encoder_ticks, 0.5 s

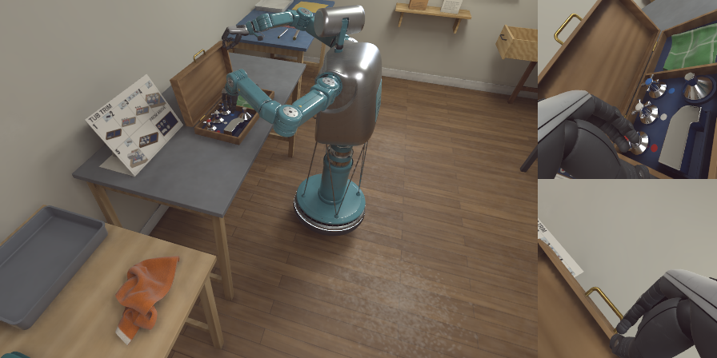R joints 120 17 -90 85 51 -48 61, 659 55 1157, 49 26 -83, 73 40 56, 0, tips 16 37 122, 16 55 123, 6 43 73. L joints 110 82 -84 110 100 -66 -8, 494 359 1010, 2 1 -100, -81 58 -1, 26, tips 15 -26 124, 24 -67 125, 6 -68 125. Torso joints 226. Base. Camera -145 1516 1824, 26 -67 -69, -93 -37 1
3419,2238,1022,3016,2632,1503,2742,0,16,37,122,16,55,123,6,43,73,3303,2977,1089,3295,3182,1302,1960,26,15,-26,124,24,-67,125,6,-68,125,226,0,0,2048

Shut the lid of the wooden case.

3417,2060,1003,2768,2556,1499,2799,7,16,31,124,15,63,126,6,43,74,3295,3064,1099,3232,3179,1282,1934,27,15,-26,124,24,-67,125,6,-67,125,225,0,0,2048
